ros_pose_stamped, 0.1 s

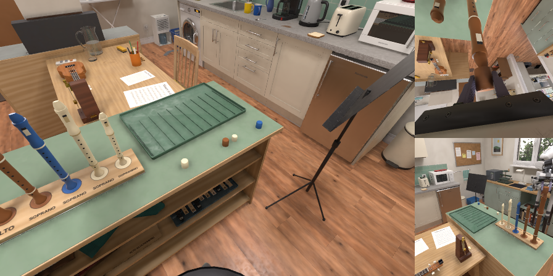R 515 654 505, 31 63 -71, -90 44 0, 36. Base. Camera 252 4 645, 72 3 -69, 5 -100 0
pose: {position: {x: 0.5151, y: 0.6537, z: 0.5048}, orientation: {x: -0.490, y: 0.784, z: 0.203, w: 0.322}}
gripper: {position: 0.0358}
base: {forward: 0.0000, left: 0.0000, turn_left: 0.000}

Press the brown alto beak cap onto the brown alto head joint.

pose: {position: {x: 0.5165, y: 0.6550, z: 0.4987}, orientation: {x: -0.490, y: 0.784, z: 0.203, w: 0.322}}
gripper: {position: 0.0000}
